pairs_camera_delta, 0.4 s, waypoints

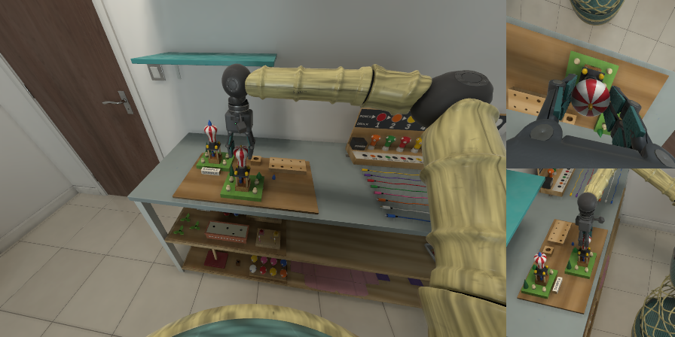R -43 -63 627, 0 79 62, -99 -8 11, 57. Camera 555, 0 -78 -62

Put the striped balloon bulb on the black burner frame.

position x=+1 y=+4 z=+4 rotation rx=+0.1 ry=+0.0 rz=+0.0 grip=-4
